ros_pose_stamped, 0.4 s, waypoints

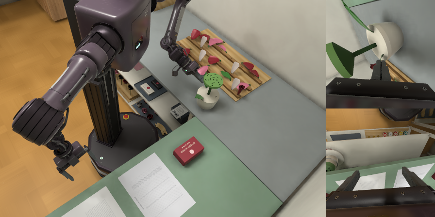R 68 -450 830, 42 0 -91, 42 89 19, 110. L 399 229 858, 85 -11 -51, -40 48 -78, 1. Base. Camera 453 -719 1822, -15 57 -81, 93 36 8
right_pose: {position: {x: 0.0676, y: -0.4502, z: 0.8299}, orientation: {x: 0.234, y: 0.948, z: 0.051, w: 0.209}}
right_gripper: {position: 0.1100}
left_pose: {position: {x: 0.3995, y: 0.2289, z: 0.8584}, orientation: {x: -0.419, y: 0.761, z: -0.291, w: 0.401}}
left_gripper: {position: 0.0011}
base: {forward: 0.0000, left: 0.0000, turn_left: 0.000}

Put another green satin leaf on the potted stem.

right_pose: {position: {x: 0.0679, y: -0.4505, z: 0.8302}, orientation: {x: 0.235, y: 0.948, z: 0.050, w: 0.210}}
left_pose: {position: {x: 0.3983, y: 0.2264, z: 0.8544}, orientation: {x: -0.449, y: 0.748, z: -0.271, w: 0.407}}
left_gripper: {position: 0.0000}
base: {forward: 0.0000, left: 0.0001, turn_left: 0.001}
